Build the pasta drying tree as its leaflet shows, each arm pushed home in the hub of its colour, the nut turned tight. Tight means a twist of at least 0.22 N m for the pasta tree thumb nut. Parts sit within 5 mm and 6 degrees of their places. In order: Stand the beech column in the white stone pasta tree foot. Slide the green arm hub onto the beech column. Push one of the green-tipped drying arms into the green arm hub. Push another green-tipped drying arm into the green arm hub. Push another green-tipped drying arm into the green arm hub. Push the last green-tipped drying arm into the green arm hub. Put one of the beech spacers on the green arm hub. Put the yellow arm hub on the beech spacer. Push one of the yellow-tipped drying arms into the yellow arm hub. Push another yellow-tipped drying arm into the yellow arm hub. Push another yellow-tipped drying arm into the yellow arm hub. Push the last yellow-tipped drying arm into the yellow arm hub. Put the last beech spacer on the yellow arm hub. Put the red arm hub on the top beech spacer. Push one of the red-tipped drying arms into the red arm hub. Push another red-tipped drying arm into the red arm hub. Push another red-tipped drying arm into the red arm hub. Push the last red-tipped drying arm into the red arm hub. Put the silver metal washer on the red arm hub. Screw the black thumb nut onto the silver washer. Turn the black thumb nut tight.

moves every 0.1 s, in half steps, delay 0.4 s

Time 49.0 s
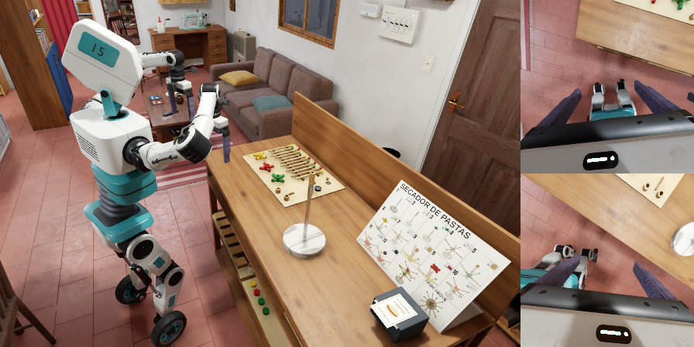C534 R454666531500600500574500433128e451614457 L409654598500600499575499434128e344604632

hold
B500500498
B500500493
B500500486
B500500480
B500500473
B500500466
R501500498 L501500498 B500500460
B500500455
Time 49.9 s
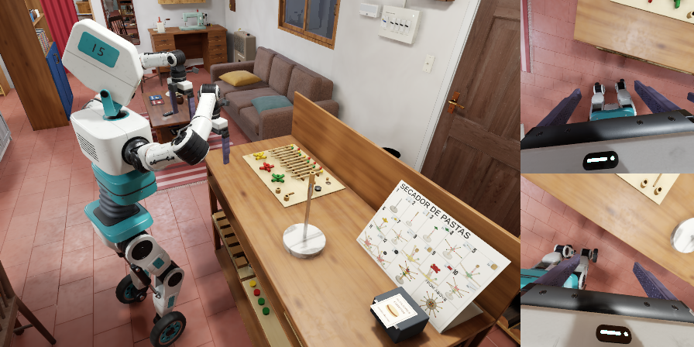C534 R454666525500600500571500429128e448614453 L412654595500600499571499430128e348604632

B500500449
R498500499 B500500444
B500500439
B500500435
L501500498 B500500431
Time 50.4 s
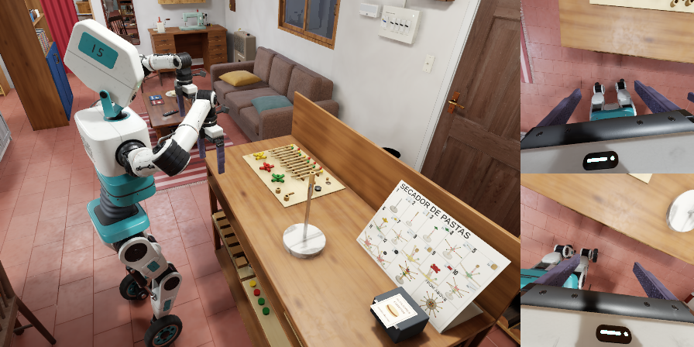C534 R452666509500600500559500419128e434614437 L421654584500600499560499420128e364604629

B500500427
B500500424
B500500422
B500500421
B500500419
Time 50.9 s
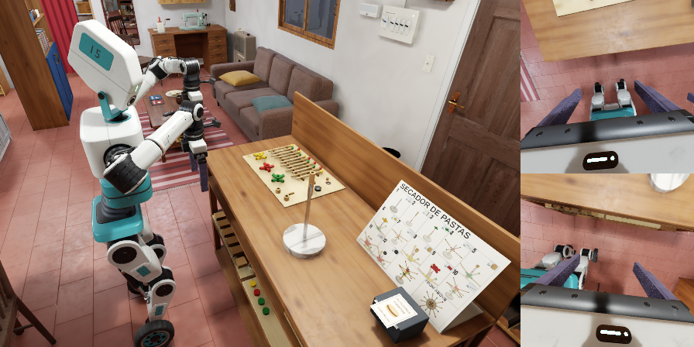C534 R443666481500600500536500407128e407614417 L432654562500600499537500407128e389604621

B500500418
B500500418
B500500419
B500500420
B500500421
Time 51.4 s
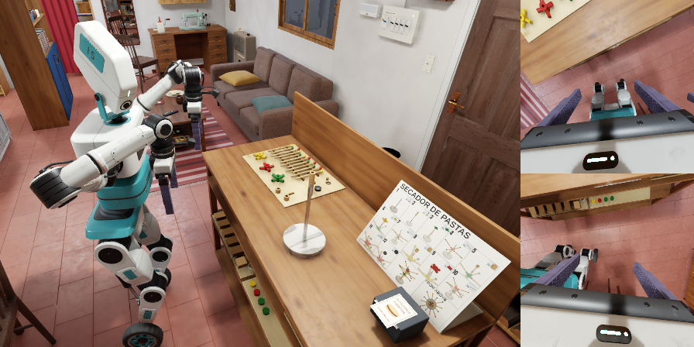C534 R420666451500600500502500400128e369614403 L438654530499600500503500400128e415604602

B500500423
B500500426
B500500429
B500500432
B500500436
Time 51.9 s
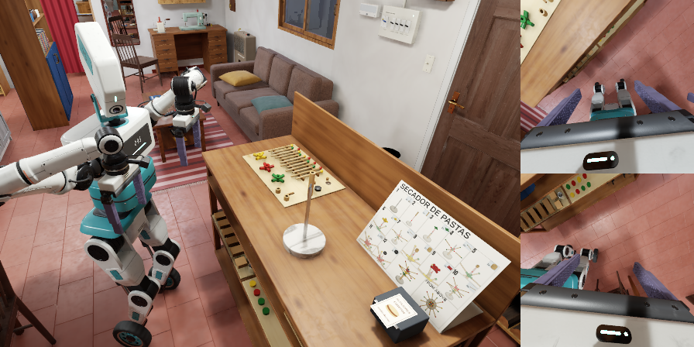C534 R392666432500600500472500404128e328614402 L433654502499600500473500404128e433604577

B500500441
B500500447
B500500452
L502500501 B500500457
B500500463
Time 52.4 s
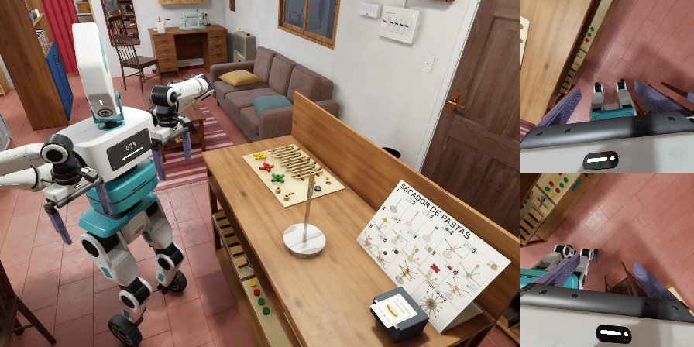C534 R368666424500600500451500413128e296614410 L424654482499600500452500412128e442604553

B500500470
B500500476
R503500499 B500500483
L501500503 B500500489
hold
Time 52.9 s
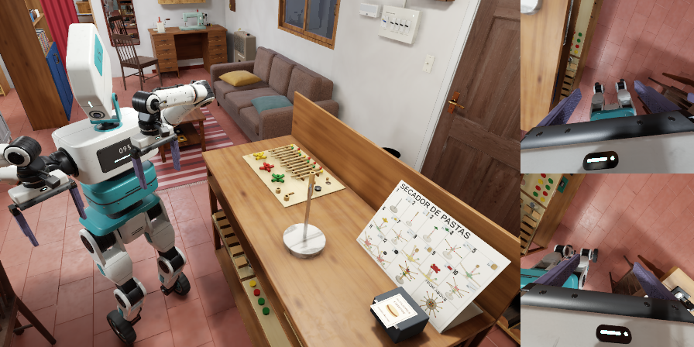C534 R351666421500600500438500422128e277614420 L415654471499600500438500421128e444604538

B506500499
B515500501
B526500500
B536500500
B545500500
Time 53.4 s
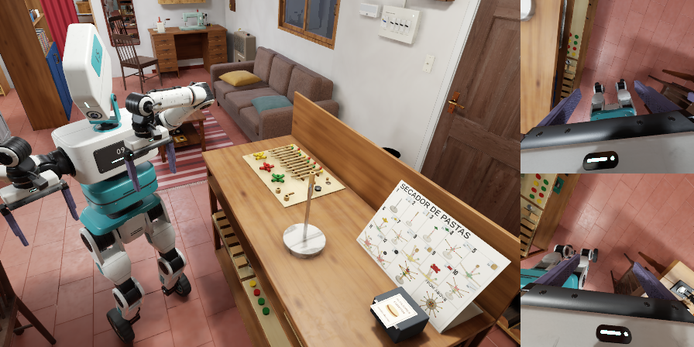C534 R348666420500600500435500424128e274614422 L414653468500600500436499424128e446604534

B553500500
B558500500
B562500500
B564500500
B565500500
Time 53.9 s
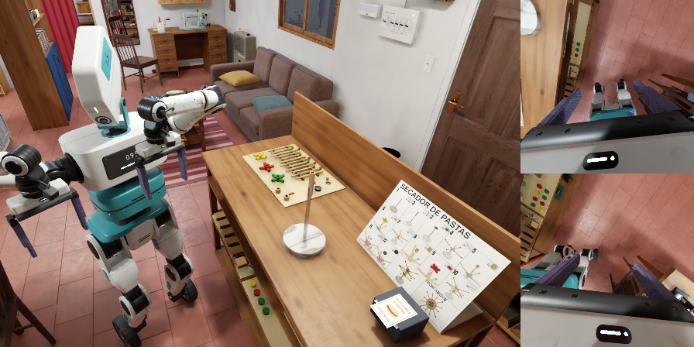C534 R366666405500600500435500424128e291614408 L433653452499600500436499423128e462604520

B564500500
B560500500
B555500500
B549500499
B541500499
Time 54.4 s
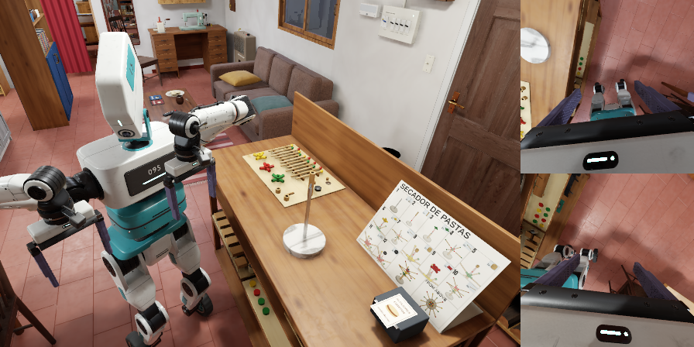C534 R391666383500600500435500424128e318614384 L458654431499600500436499423128e489604497

B532500500
B522500501
B511500500
B503500503
B499500512
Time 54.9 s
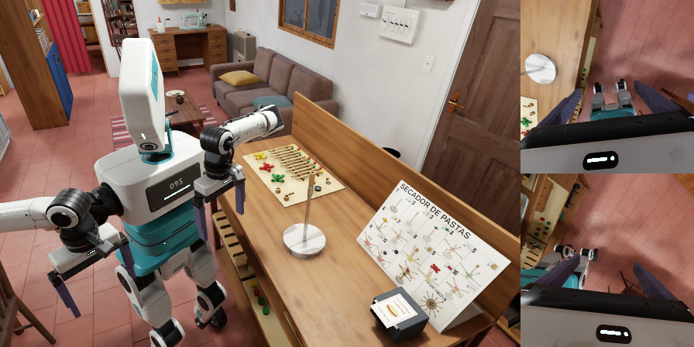C534 R411666366500600500435500424128e337614368 L477654414499600500436499424128e509604480

B499500525
R504500502 B500500538
R504500500 B501500549
L502500501 B501500558
B501500566
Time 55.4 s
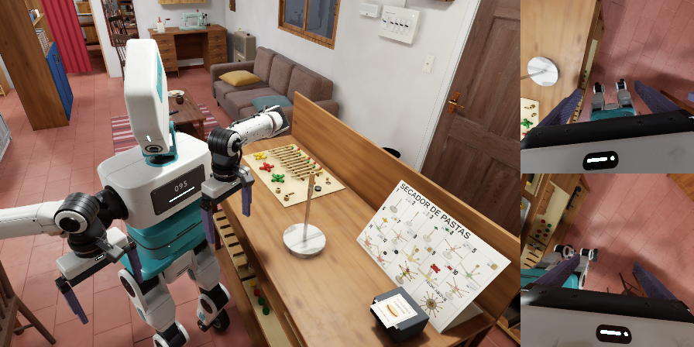C534 R417666365500600500438500422128e343614364 L481653415499600500439500421128e510604482

L501500503 B500500570
R502500501 B500500572
B500500572
B500500570
B500500564
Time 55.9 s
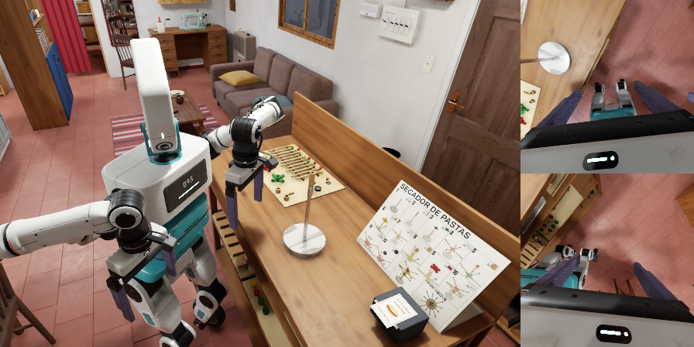C534 R443666370500600500458500409128e371614351 L494654433499600500458499409128e506604505

B500500556
R498500499 B500500547
B500500536
L499500497 B500500523
R498500499 B500500510
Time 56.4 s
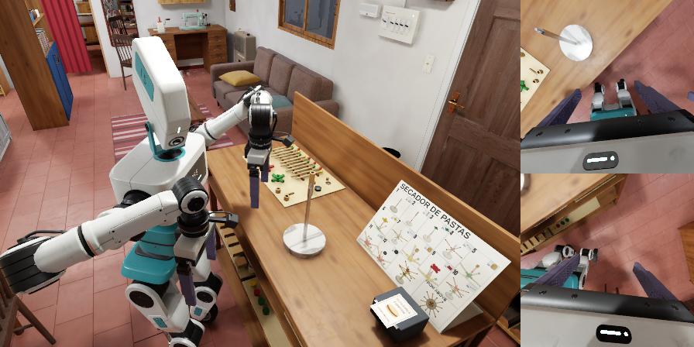C534 R469666382500600500482500402128e405613346 L501654456499600499483499401128e495604529

hold
hold
hold
R500500500
hold
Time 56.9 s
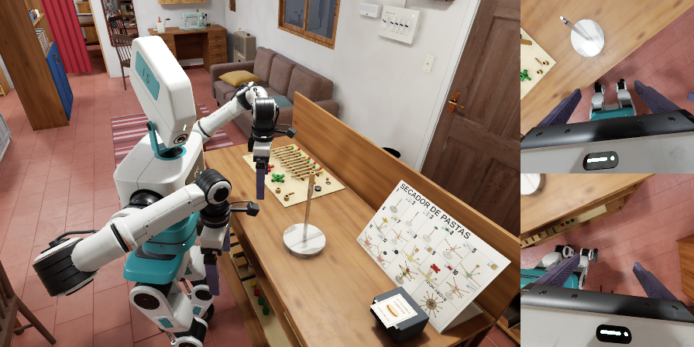C534 R475666386500600500490500401128e414614345 L503654463499600499491499400128e491604535

L501500498
hold
L500500500
hold
L501500503500500500494
L513510522500498496500
L531522549501496489485
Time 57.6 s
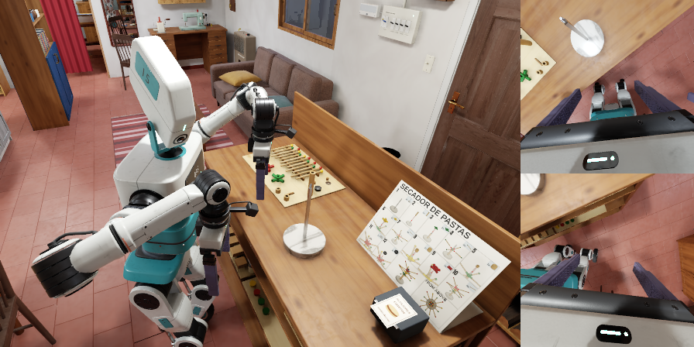C534 R475666386500600500490500401128e414614345 L503654463499600500491499400128e491604535

L549534576501492485500
L560542595500490482490
L562544603501492480500e489522597
L563544606501492480491e482524594
L562542603501490480500
L562544603504490479490
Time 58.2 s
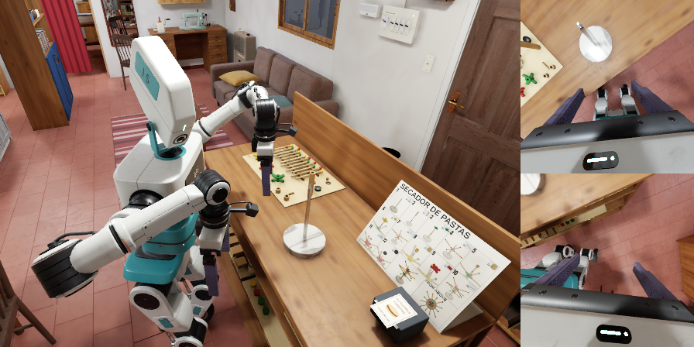C534 R475666386500600500490500401128e414614345 L511660476509600500495501400104e491608551

L564544604504490479500
L564542604502490479491
L562542605502490479500e461542574
L562542605502490479490e458542566
L562542603502490479500e459548560
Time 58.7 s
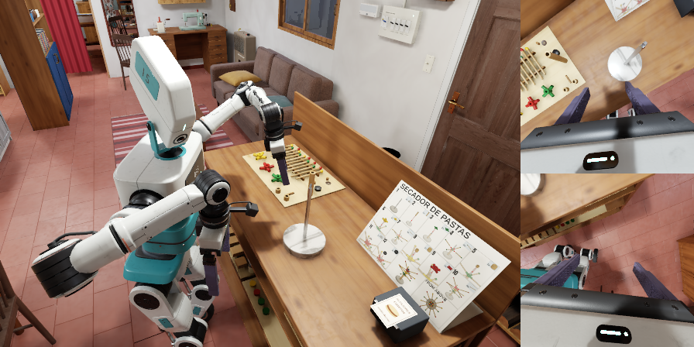C534 R475666386500600500490500401128e414614345 L528672505528596503504502400084e485618576

L562544603501492480491e455544554
L562542600501492480500
L560542595502490479500
L546544568503492486500
L529542537502496492500
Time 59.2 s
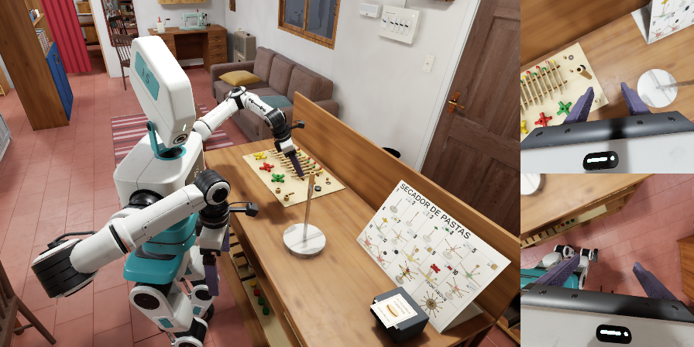C534 R475666386500600500490500401128e414614345 L547686537547588507515501401056e473630594

L517530515
L508516506
L505506503
L504504502
hold
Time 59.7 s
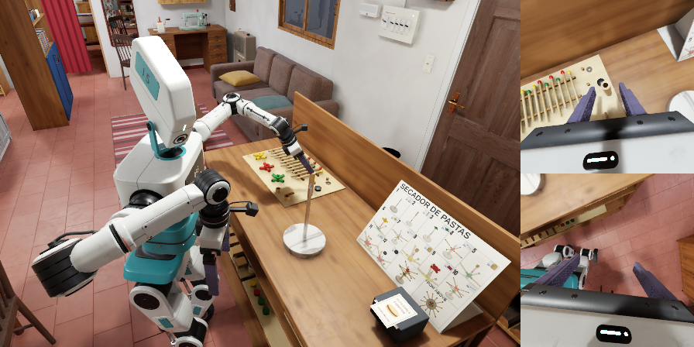C534 R475666386500600500490500401128e414614345 L558696553556582511520500402056e468639600

hold
hold
hold
hold
hold
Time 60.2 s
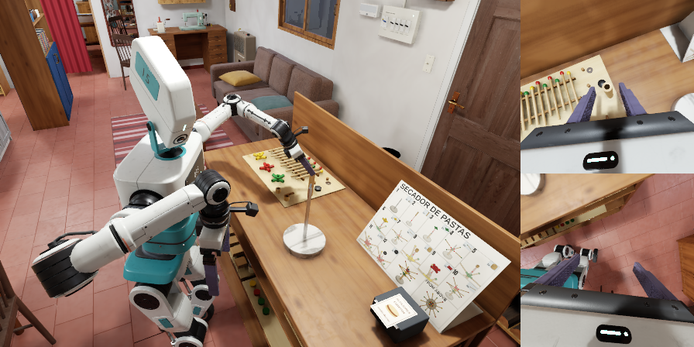C534 R475666386500600500490500401128e414614345 L559698554556582511520500402056e468639600

hold
L514520503
L528542503
L526554502
L519550503
L508530502
L502510501
hold
L499500502500502500460
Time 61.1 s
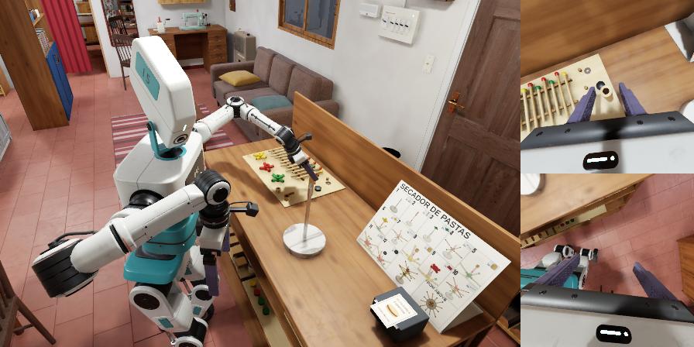C534 R475666386500600500490500401128e414614345 L564709554556582512520500402056e472642597

L499500502500502500460
L500498500500500500460
hold
L500500500500500500461
hold
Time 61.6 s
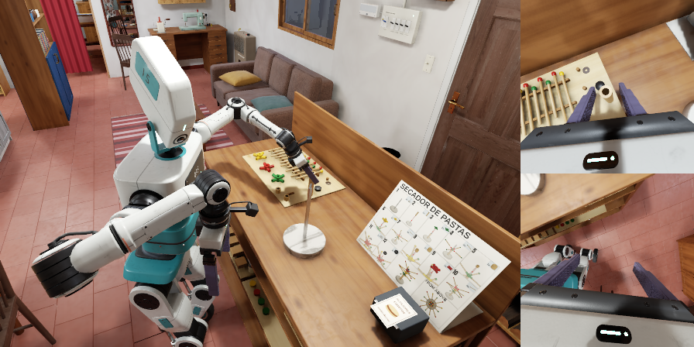C534 R475666386500600500490500401128e414614345 L564710555556582511519500402050e472642598

hold
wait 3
L501474498e502486496
L499446493e499478497
L493428470500502500500e504472493
L488424447500504500500e512466486
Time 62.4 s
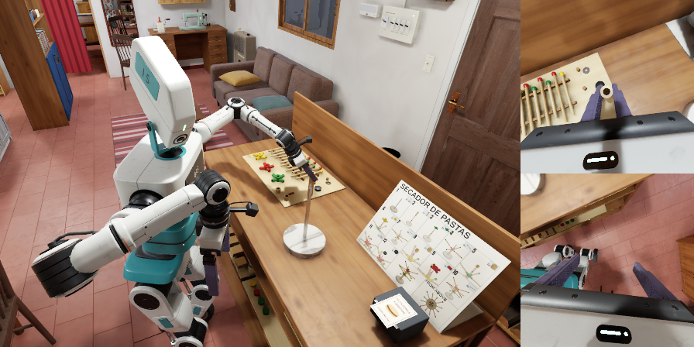C534 R475666386500600500490500401128e414614345 L564710555556582511519500402024e472642598

L485420432500506500500
L483418422500508500500
L482418419501510503500
L481416421501508503500
L481416421500508500500
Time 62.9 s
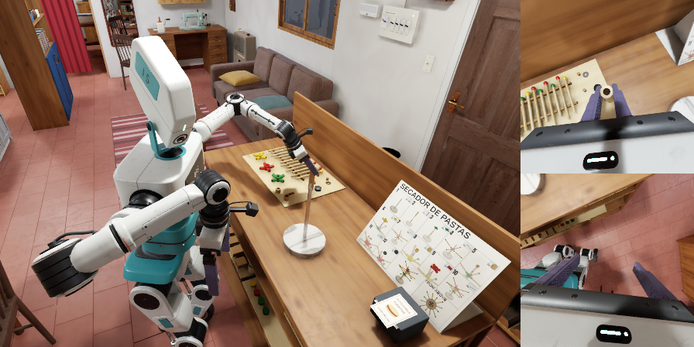C534 R475666386500600500490500401128e414614345 L562693546557582510517500401024e474634595

L483418422498508499500e519448454
L483420422500508500500
L484418420500508500500
L483424422500508500500
L482428424500508500500
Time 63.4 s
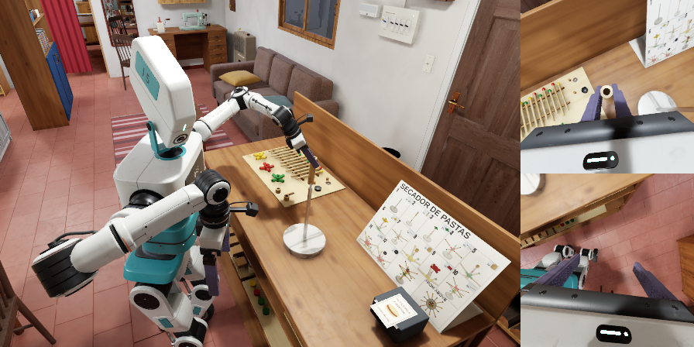C534 R475666386500600500490500401128e414614345 L557667522557582505508500400024e481622583

L482432424499508497500e506458443
L483436422499508497500e504458439
L480434414500508500500e505458428
L479436409500508500500e501462422
L485456432e498474441
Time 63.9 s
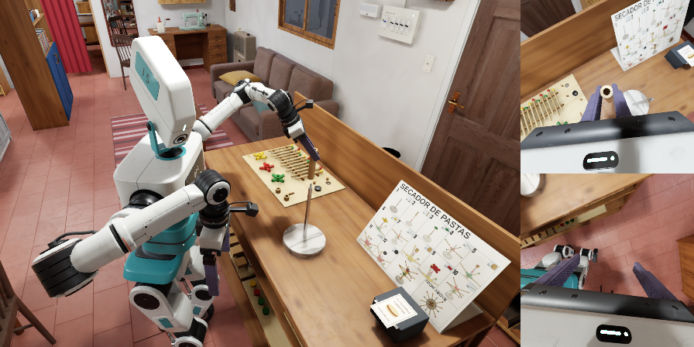C534 R475666386500600500490500401128e414614345 L553648502557582501501500400024e485609567

L492476462498504499500
L496488478
L496490480
L497492483501502498500
L498494490
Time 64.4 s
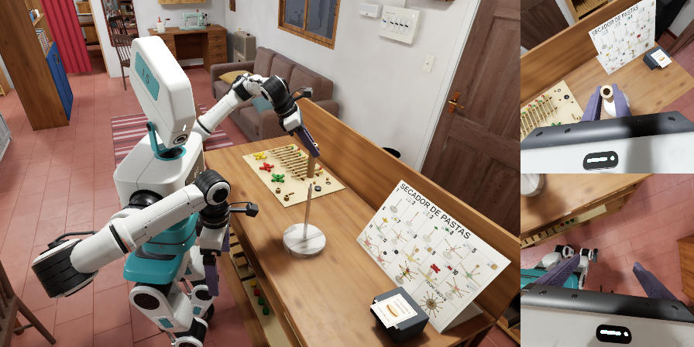C534 R475666386500600500490500401128e414614345 L548633481557582498495501400024e486601550

hold
L500498500
hold
hold
hold
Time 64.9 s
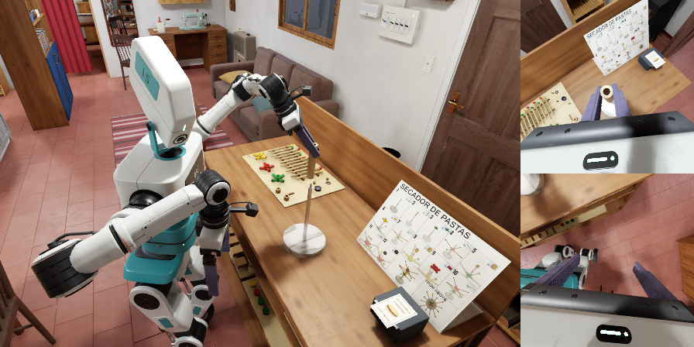C534 R475666386500600500490500401128e414614345 L547631477557582496494500400024e486600547

L498520499
L496540500
L497544501
L500536500
L500532500
L500540500e504508504
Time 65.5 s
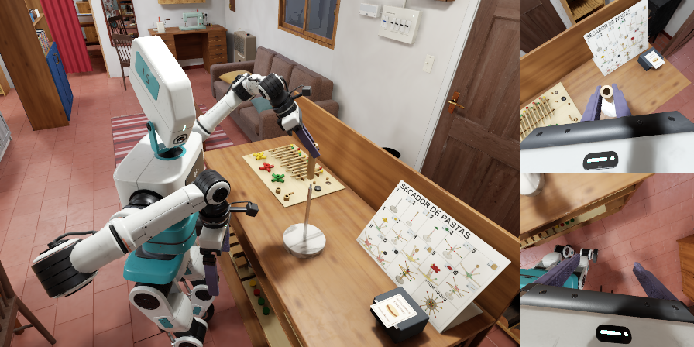C534 R475666386500600500490500401128e414614345 L547635477558582496494500400024e487601548

L502560501
L504572500
L506594501
L507598499500500504500
L498580499e516524508
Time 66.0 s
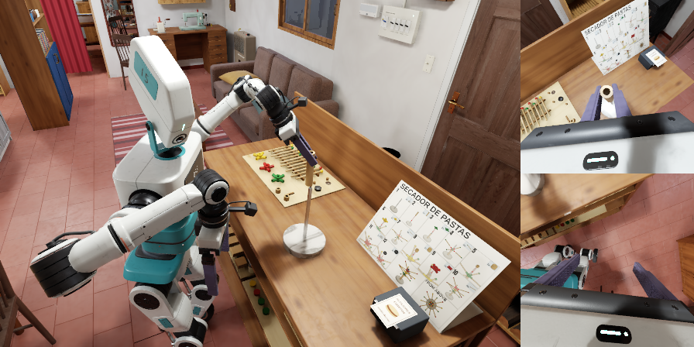C534 R475666386500600500490500401128e414614345 L546641477559580496494500400023e488603550

L495590497e515526505
L496602498e519534503
L499596502e519534503
L497586501e517530502
L496584500
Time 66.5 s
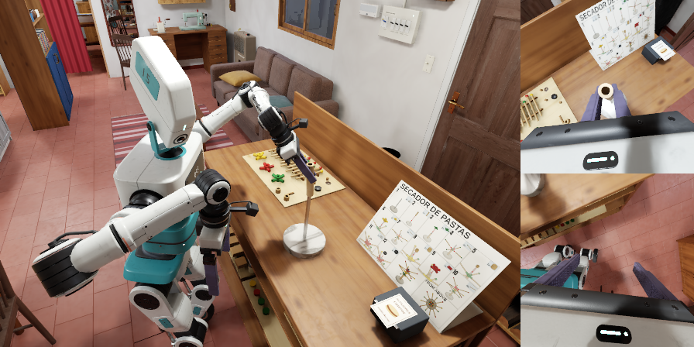C534 R475666386500600500490500401128e414614345 L547660477558581496494499400024e493610553

L494584499
L496582500
L496578500
L494572499e513528493
L494556499
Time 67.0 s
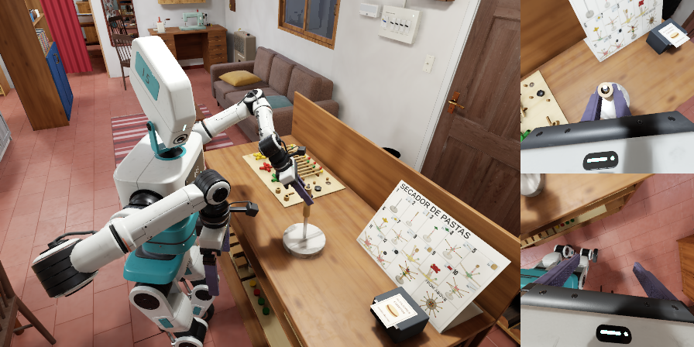C534 R475666386500600500490500401128e414614345 L547688477557582497494500400024e498620552

L494536499
L491520500
hold
hold
hold
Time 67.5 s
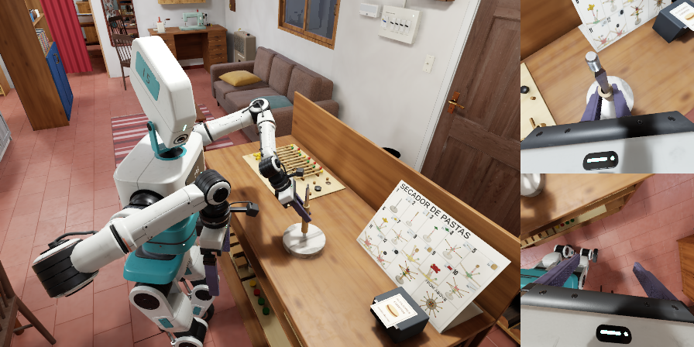C534 R475666386500600500490500401128e414614345 L547703477557582497494500400024e501627551

L496506500
L498508499
L498514499
L496520498
L495524497
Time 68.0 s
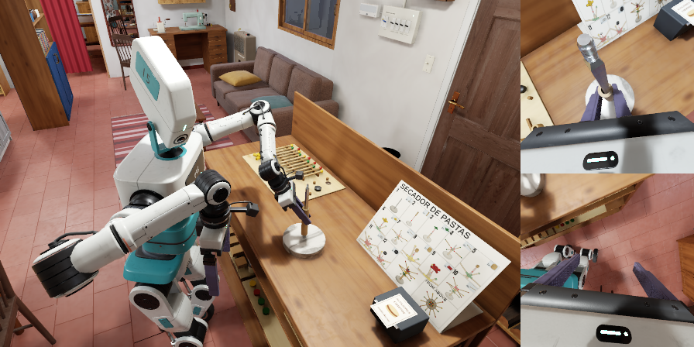C534 R475666386500600500490500401128e414614345 L547705477557582497494500400024e501628551

L495524497
L492522498
L492516498
L492512498
hold
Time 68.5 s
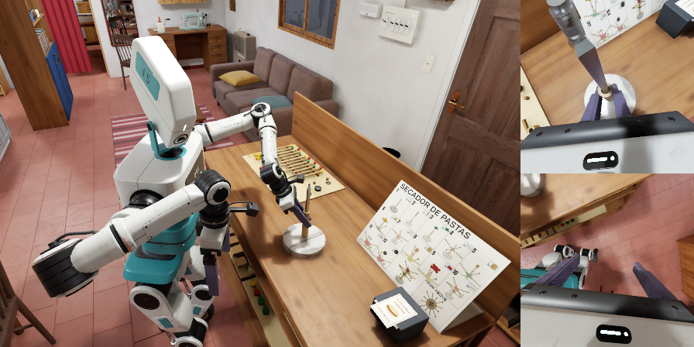C534 R475666386500600500490500401128e414614345 L548710477557582497494500400024e502631550

hold
hold
L490508497500502500527
hold
hold
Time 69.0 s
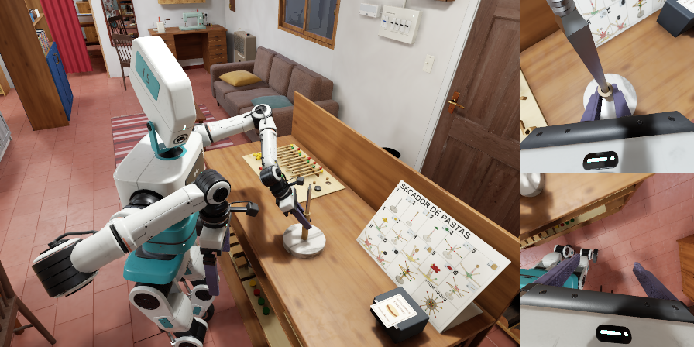C534 R475666386500600500490500401128e414614345 L549711477557582497495500400024e502632550

hold
hold
hold
L493486501
L474460503e491470504
L453440504e485456508
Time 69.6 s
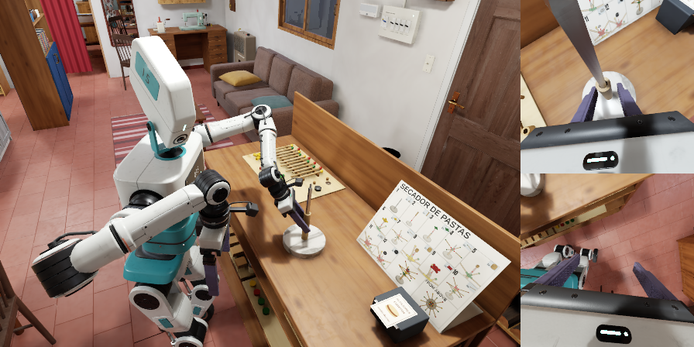C534 R475666386500600500490500401128e414614345 L547712477557582496494500400051e502632550

L437434504e482454509
L436446517499492502503
L443466538499478502500
L461490568500462504509
L482510598498444508500e490498529
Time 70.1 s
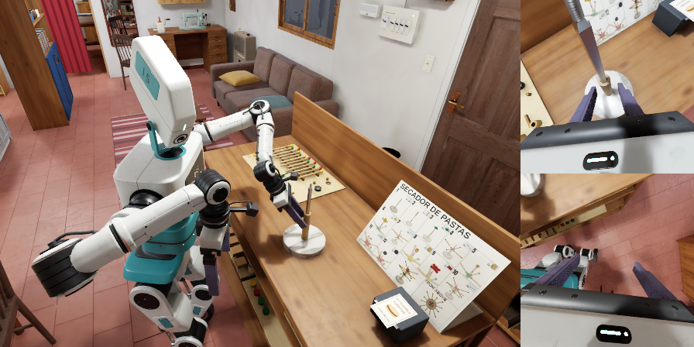C534 R475666386500600500490500401128e414614345 L539702477557582496493499400051e499624552

L495520616496432509506e489506539
L497522622496428507500e488512546
L494524620498428508506e487516543
L493522617498428508500e485518548
L492522614496430507507e480520553
